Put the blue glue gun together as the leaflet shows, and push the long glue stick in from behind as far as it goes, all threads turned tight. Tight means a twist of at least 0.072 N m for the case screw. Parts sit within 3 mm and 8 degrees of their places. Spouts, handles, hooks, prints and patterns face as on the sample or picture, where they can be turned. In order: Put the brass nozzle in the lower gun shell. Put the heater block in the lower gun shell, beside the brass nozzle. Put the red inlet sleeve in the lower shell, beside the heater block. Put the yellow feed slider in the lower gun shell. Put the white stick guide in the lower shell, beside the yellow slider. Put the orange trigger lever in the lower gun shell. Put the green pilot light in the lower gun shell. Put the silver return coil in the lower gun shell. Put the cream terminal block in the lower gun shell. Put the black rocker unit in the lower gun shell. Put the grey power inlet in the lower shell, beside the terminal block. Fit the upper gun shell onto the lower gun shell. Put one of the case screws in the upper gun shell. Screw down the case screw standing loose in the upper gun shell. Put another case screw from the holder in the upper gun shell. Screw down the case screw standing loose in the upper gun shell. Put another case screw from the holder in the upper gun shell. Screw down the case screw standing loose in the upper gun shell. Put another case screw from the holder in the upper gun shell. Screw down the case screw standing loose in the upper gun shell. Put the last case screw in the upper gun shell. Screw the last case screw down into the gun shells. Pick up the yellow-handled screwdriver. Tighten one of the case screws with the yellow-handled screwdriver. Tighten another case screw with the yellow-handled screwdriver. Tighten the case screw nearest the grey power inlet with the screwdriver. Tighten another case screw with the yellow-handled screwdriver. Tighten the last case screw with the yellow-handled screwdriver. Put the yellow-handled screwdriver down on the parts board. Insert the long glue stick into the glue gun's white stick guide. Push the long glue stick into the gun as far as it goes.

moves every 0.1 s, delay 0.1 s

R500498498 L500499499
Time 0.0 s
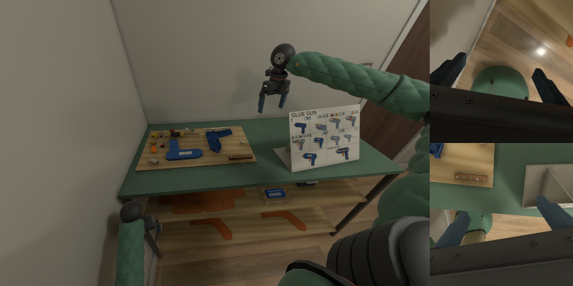C538 R564583419500600500591500542110e659550339 L419705331500600500591500542110e445692215 E475537

E491503
E469512
R499498499 E436524
E403537
E376547
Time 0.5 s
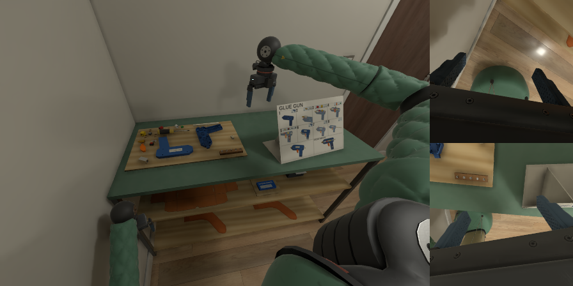C540 R543582425500600500586500552110e646549355 L408704321500600500586500552110e447691209 E469539

E360553
E357553
E368549
E391541
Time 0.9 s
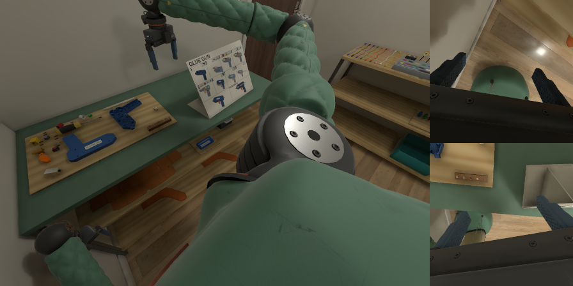C552 R433577420500600500546500589110e557545415 L373699261500600500546500589110e464686186 E437551

E425528
hold
hold
hold
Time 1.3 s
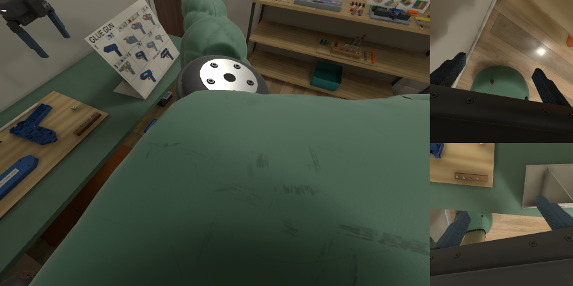C560 R367575383500600500509500600110e483542425 L370697213500600500509500600110e484684177 E415560

hold
hold
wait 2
E505499
E522496
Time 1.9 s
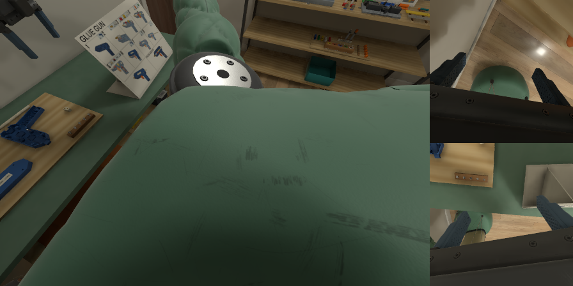C560 R364574380500600500507500600110e479542424 L371697211500600500507500600110e485683177 E414560

E547491
E577486
E606480
E631475
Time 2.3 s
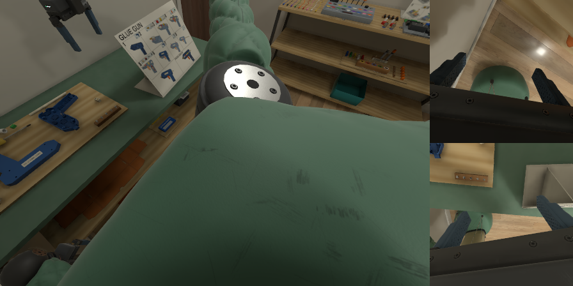C558 R398575405500600500528500596110e520543424 L369697237500600500528500596110e474684181 E426558

E651471
E664469
E669468
E669468
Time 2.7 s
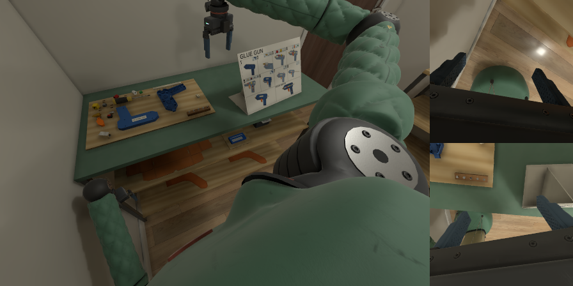C551 R522577430500600500580500561110e632545372 L399700313500600500580500561110e449687205 E463551

E663470
E648472
E628476
E601481
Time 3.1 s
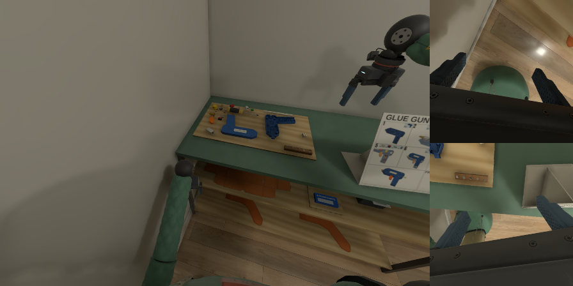C544 R644580370500600500600500497110e692548256 L475702357500600500600500497110e446689242 E502543

E571487
hold
hold
hold
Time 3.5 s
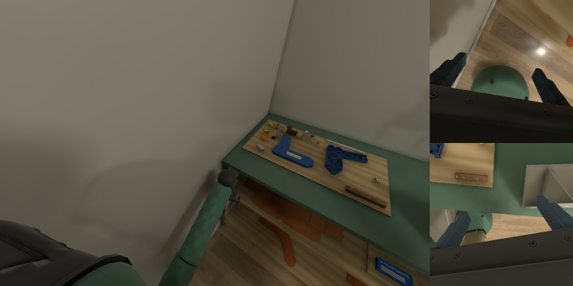C540 R680582321500600500595500467110e692549198 L514704359500600500594500467110e452691257 E519540

hold
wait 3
R498497499 L499498500
R498492499e500494503 L499492500e502493503
R499484499e500485503 L499484500e502485502
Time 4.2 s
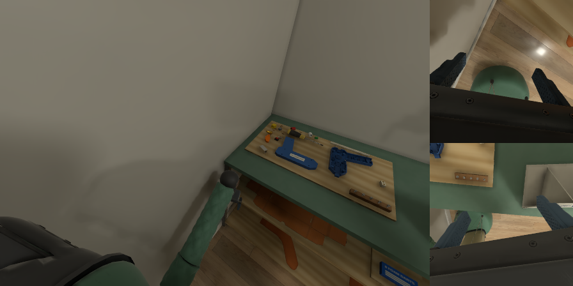C540 R681581319500600500594500466110e692549195 L515703358500600500594500466110e453691258 E520540

R498476499e500480503 L499477499e503479503
R498471499e500479504 L499473499e503478504
R498473500e500479504 L499474500e503479504
R499477500e500479504 L499477500e503479503
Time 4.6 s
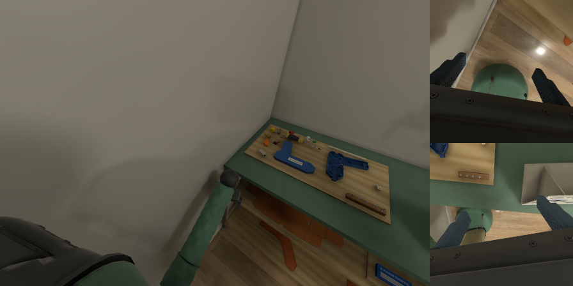C540 R681580319500600500594500466110e692550196 L515702358500600500594500466110e453692258 E520540

R499480500e500480503 L499481499e502480502
R499483499e500481502 L500484499e501480501
Re500488502 Le501486501
hold
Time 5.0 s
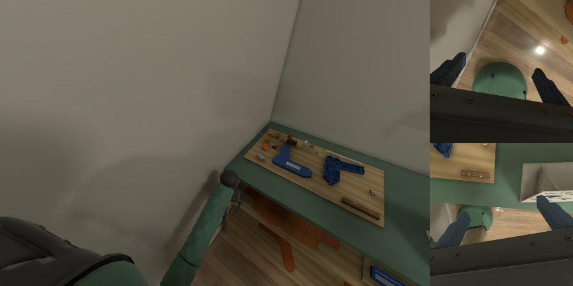C540 R681581319500600500594500466110e692550195 L516703358500600500594500466110e453692258 E520540

hold
hold
L499498500
hold
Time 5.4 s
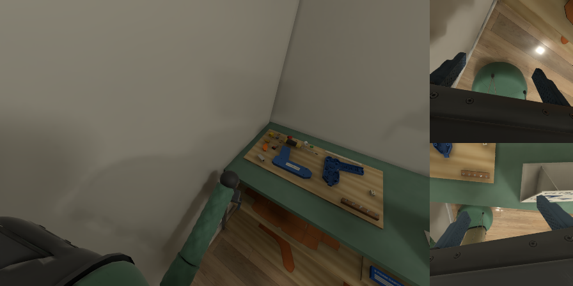C540 R681582319500600500594500466110e692549195 L516704358500600500594500466110e452691257 E520540

B499498501
B497493502
B494488504
B492483506
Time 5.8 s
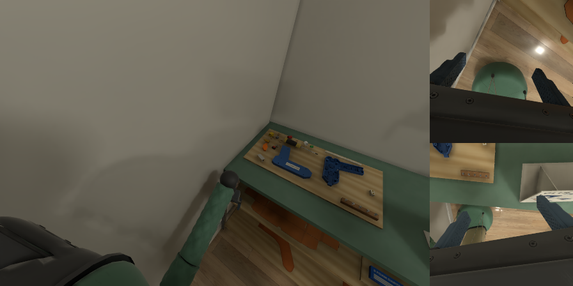C540 R681582318500600500594500466110e692549195 L516704358500600500594500466110e453691257 E520540

B490478508
B488474510
B486469511
B485465512
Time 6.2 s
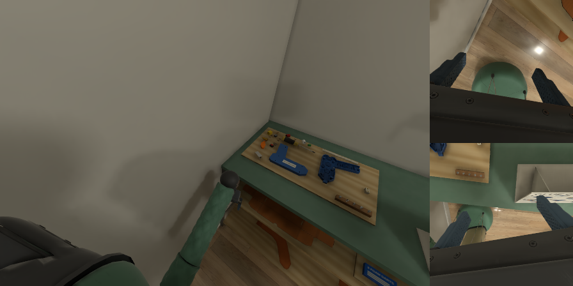C540 R681582318500600500594500466110e691549195 L516704358500600500594500466110e452691259 E520540

B483462513
B481458515
B480454516
B479453517
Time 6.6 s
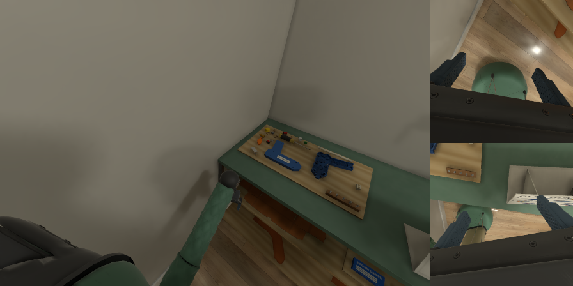C540 R681582318500600500594500466110e690549195 L516704358500600500594500466110e451691259 E520540

B478451517
B478450518
B477448518
B477447518
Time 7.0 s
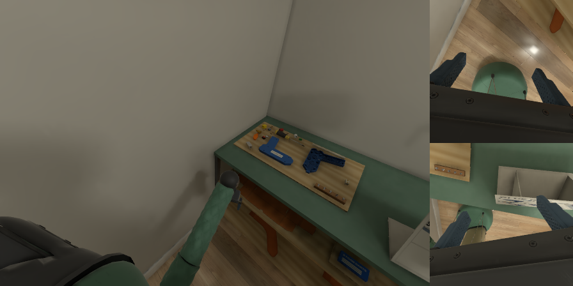C540 R681582319500600500594500466110e690549196 L515704358500600500594500466110e451691260 E520540

B477447519
L500498499 B477450518
B477449518
B478451517
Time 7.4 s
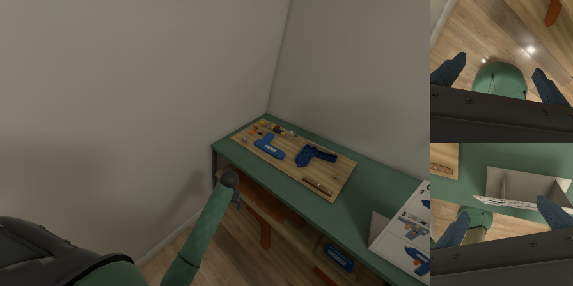C540 R681582319500600500594500466110e689549196 L515704358500600500594500466110e450691260 E520540

B479453517
B481456516
B481457515
B483461513
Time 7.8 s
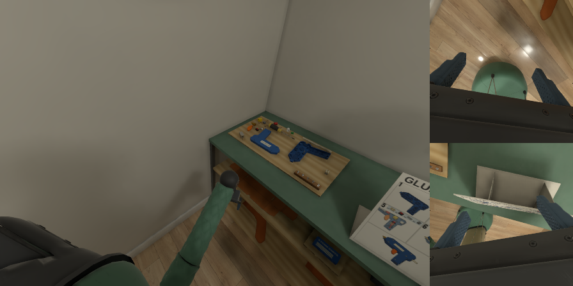C540 R680582319500600500594500466110e690549196 L515704359500600500594500466110e451691260 E520540

B485465512
B486469511
B488474510
B490478508
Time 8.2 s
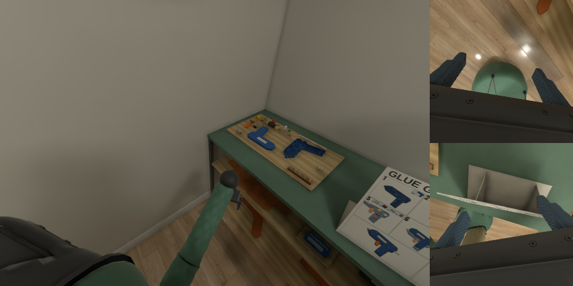C540 R680582319500600500594500466110e690549196 L515704359500600500594500466110e451691259 E520540

B492483506
B494488504
B497494502
hold
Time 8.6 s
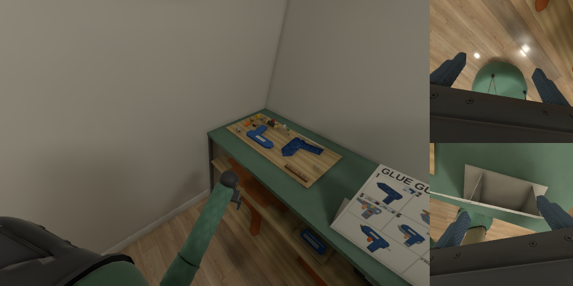C540 R680582319500600500594500466110e691549196 L515704359500600500594500466110e451691258 E520540

hold
hold
hold
hold
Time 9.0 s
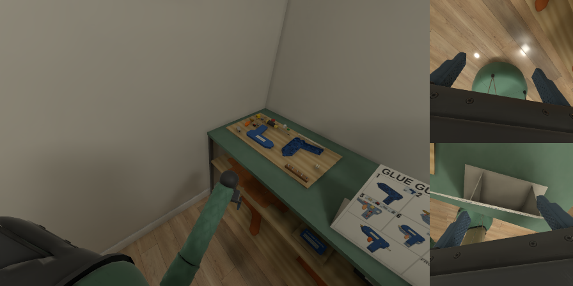C540 R680582319500600500594500466110e692549195 L515704358500600500594500466110e452691257 E520540

hold
L500497501
L501495503501500499500e500499509
L504492506502501499500e497499513
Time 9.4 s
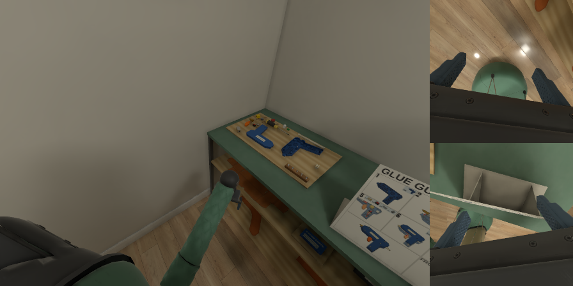C540 R681582319500600500594500466110e692549195 L516703359500600500594500466110e452691258 E520540

L506488508503501498500e496499518
L508484510503501497500e496499522
L511481512504502497500e494498527
L513478513504502497500e492496531
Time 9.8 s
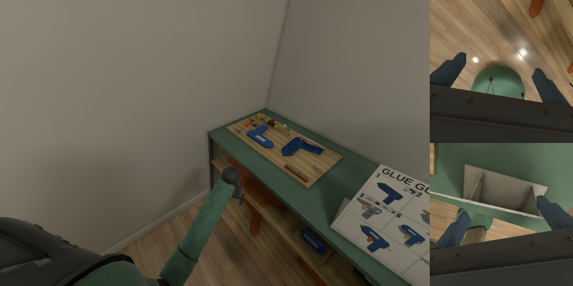C540 R681582319500600500594500466110e692549195 L519698363503600504594499465110e450690264 E520540

L513475514505502496500e490495535
L514473514505503496500e489494538
L515471513505503496500e488492541
L515469513505503496500e486489544
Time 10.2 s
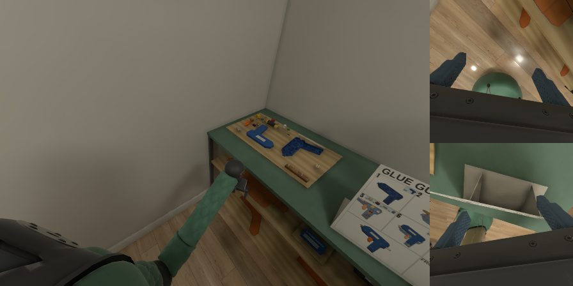C540 R681582319500600500594500466110e692549195 L526688368508599511592497461110e445689277 E520540

L514469512504503496500e484486547
L513469510504503496500e483484548
L512469508503504496500e482481549
L510469506503504497500e481478550
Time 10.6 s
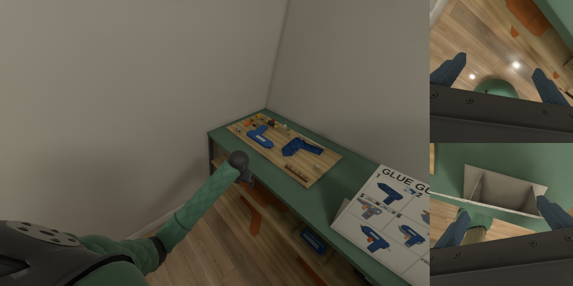C540 R681582318500600500594500466110e692549195 L532675373513598517590495457110e437683296 E520540

L507470504502503498500e480475551
L504472502502503498500e479472550
L501474502501503499500e478469549
L498476501e477466548
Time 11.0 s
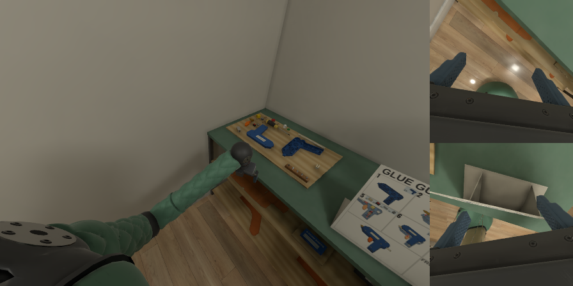C540 R681582318500600500594500466110e692549194 L535663375517597520588495452110e427673316 E520540

L494477500499501500500e476463546
L490480498499501501500e476462542
L487481498498500502500e476459540
L484484498497499503500e476459536
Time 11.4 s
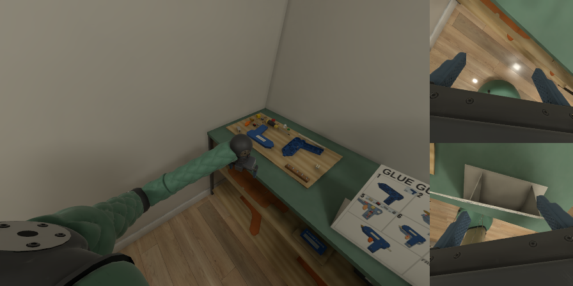C540 R681582318500600500594500466110e692549194 L533654375515597520587496451110e415657335 E520540

L481485499497498503500e476458532
L478487498497497503500e475459528
L476488498496497504500e476459525
L475489498496496504500e477459522
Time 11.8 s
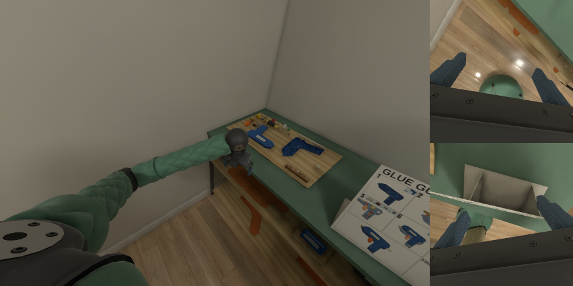C540 R681582318500600500594500466110e692549194 L525649374510598516589499454110e403640348 E520540

L475490498496495504500e479462518
L473490498496495504500e479463515
L473491498496495504500e480466512
L474491497496494504500e482468510
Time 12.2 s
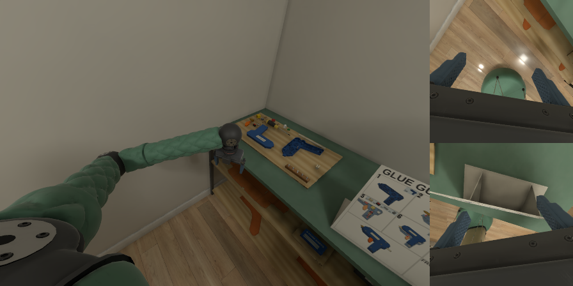C540 R681582318500600500594500466110e692549194 L514645373503599511592502460110e392623356 E520540

L476492497496494504500e485472508
L477492498497495503500e486476505
L480494498497495503500e488479504
L482494497497495503500e490481504
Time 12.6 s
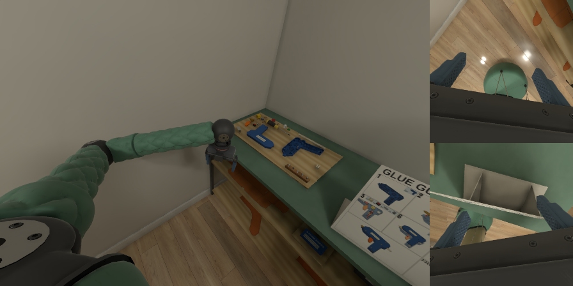C540 R681582318500600500594500466110e692549193 L505642372497600506595505468110e384610359 E520540

L485495498498496502500e492485503
L488496498498497501500e495489502
L491496498499498501500e496493501
L494497499499499501500e499497501
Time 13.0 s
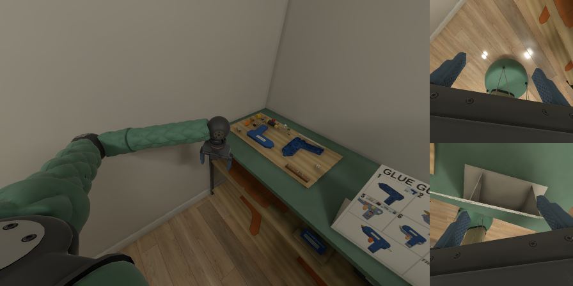C541 R681581318500600500594500466110e692549194 L499641372494600503596507473110e379603359 E520540

Le502499502
hold
hold
hold
hold
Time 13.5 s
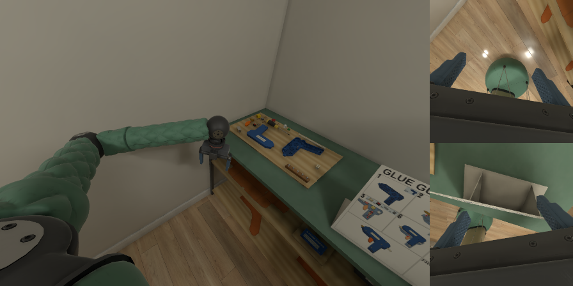C541 R681582318500600500594500466110e692549193 L498641371493600502596508474110e378601359 E520540

L498498499
L498498498
L498498498
hold
hold
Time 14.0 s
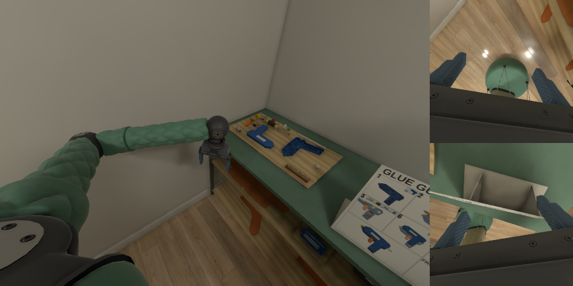C540 R681582318500600500594500466110e692549193 L498640371493600502596508474110e378601359 E520540

hold
B502499497
B507496491
B513492483
B520488474
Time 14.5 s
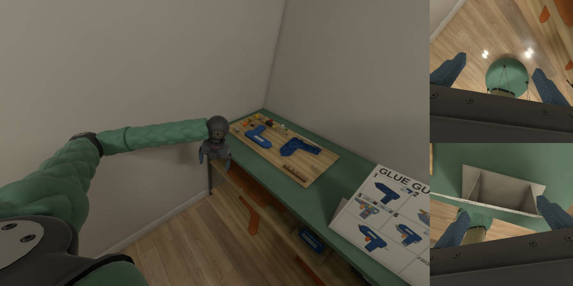C540 R682581318500600500594500466110e693549195 L499640371493600502596507474110e377601359 E520540

B525485467
L501499500 B530482461
B533479456
B534478454
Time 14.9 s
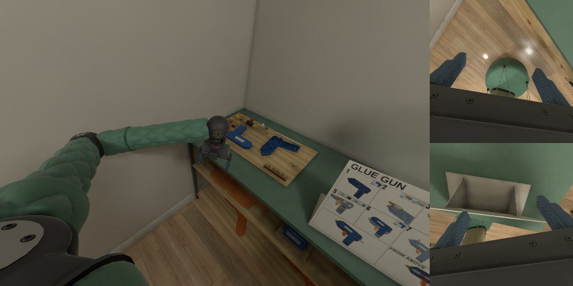C541 R682582318500600500594500466110e691549195 L499641371493600502596507474110e375601356 E520540

B535478453
B535479454
B531481458
B528482462
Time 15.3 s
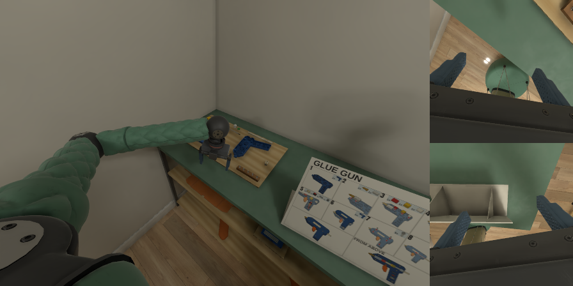C541 R681582318500600500594500466110e691549195 L498640371493600502596508474110e373601356 E520540

B523486470
B517490477
B510494486
hold
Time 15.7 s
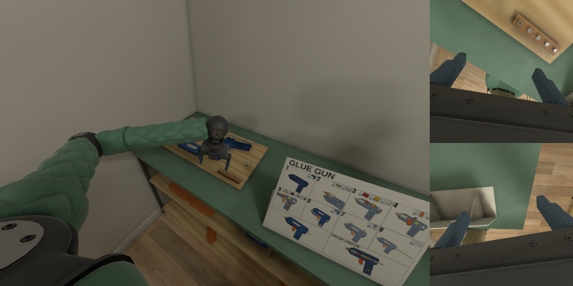C541 R680582317500600500594500466110e691549193 L497640371493600502596508474110e375601357 E520540

hold
hold
hold
hold
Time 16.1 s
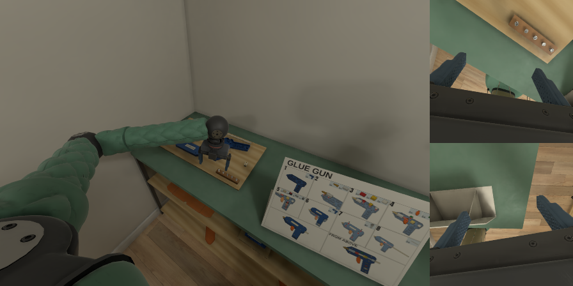C540 R681581318500600500594500466110e693549194 L498640371493600502596507474110e377601359 E520540

L495501509500497500497
R499498499 L488502519500494500491
L480503531500490499500
L476504539501488499485
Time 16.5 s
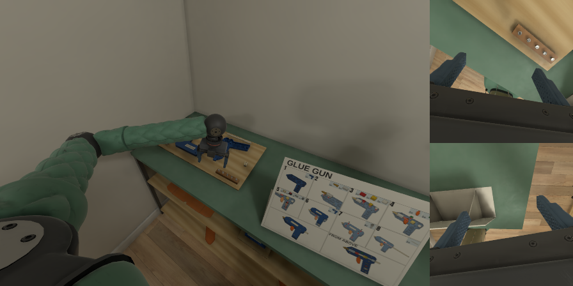C541 R681582318500600500594500466110e692549193 L495641377493600501598507480102e375601358 E520540

L474505543501487499500
L475505545501486499494
L475505545500486499500
L475505545501486499494
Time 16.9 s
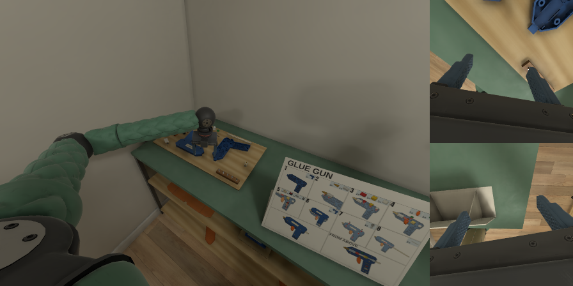C541 R681581318500600500594500466110e693549193 L485644395494600501600506499089e370599355 E520540

L474505546501486499500e496496499
L474505544501486499493e500497501
L474505545501486499500e502499502
L474506544501486499494e506501504
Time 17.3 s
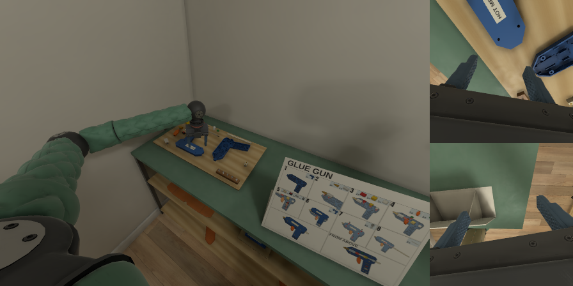C541 R681581318500600500594500466110e692549193 L474646415495600500598505521076e366597353 E520540

L475505544501486499500e507501505
L475505546501486499494
L475505545501487499500
L474505545501486500494
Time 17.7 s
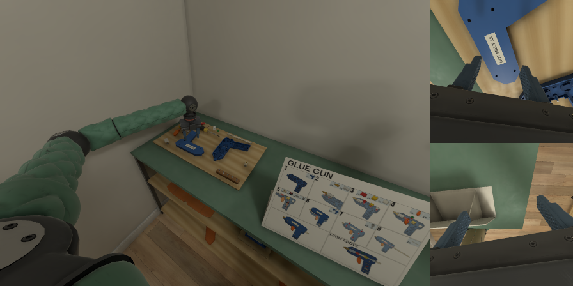C541 R681581318500600500594500466110e693549193 L464649435497600499591503540064e367596354 E520540

R498498499 L475505544501486500500
L475505545501486499494
L475505545501486499500
L474505546501486499494e524500515
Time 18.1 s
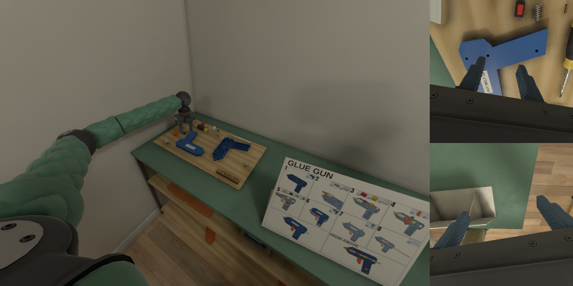C541 R681581317500600500594500466110e693549193 L453652454498600499581502559052e372597357 E520540

L475505544501487499500e526499516
L475505545501486499494e530499518
L475506544501486500500
L477504542501487500497
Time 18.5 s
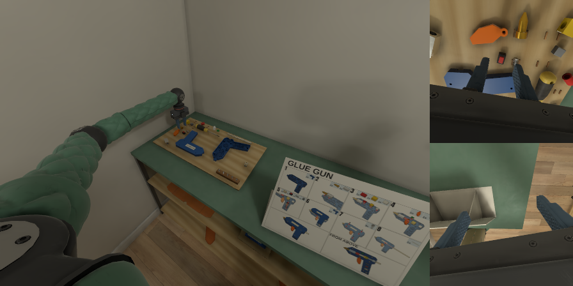C541 R681581317500600500594500466110e693549193 L442655474500600499567501574040e380596362 E520540

L482504533501490500500
L487502523501493500500
L493500511501496500500
hold
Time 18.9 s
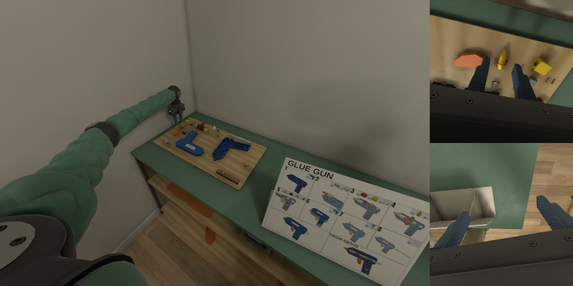C541 R681581317500600500594500466110e692549192 L435657486500600499557501582037e390595367 E520540

hold
hold
hold
hold
L501499500
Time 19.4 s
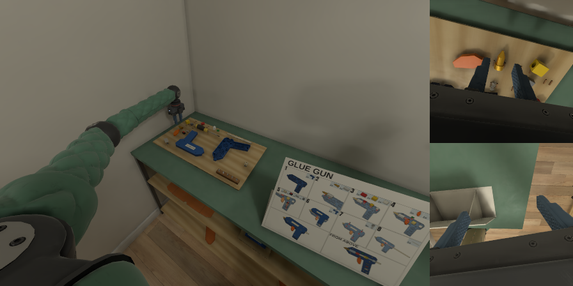C541 R681581317500600500594500466110e693549192 L435656487500600499556500583037e391595368 E520540

hold
L501499499
hold
hold
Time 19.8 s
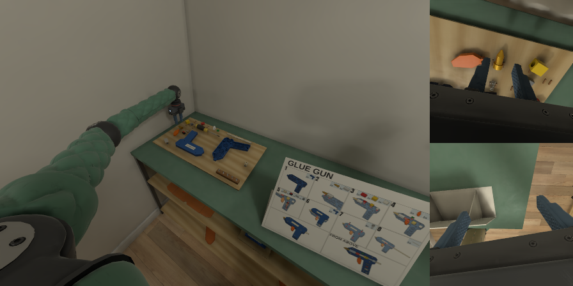C541 R681581317500600500594500466110e692549192 L435657487500600499556500583037e391595368 E520540

hold
L498506499501500500488
L498514499501500500487
L499519499500500500500
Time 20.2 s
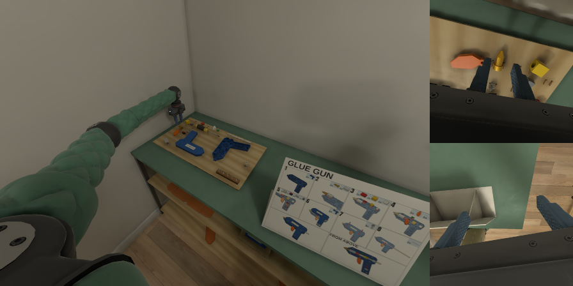C541 R681581317500600500594500466110e692549192 L435659487500600500556500583024e391596368 E520540

L499519499
L499516499
L499509499
L499503499
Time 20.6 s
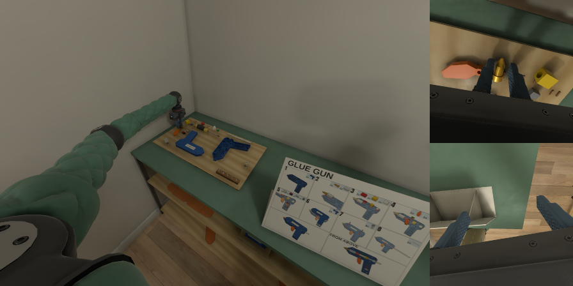C541 R681581317500600500594500466110e692549192 L435666487500600500556500583024e393599367 E520540

hold
hold
hold
L500499499500500500486
hold
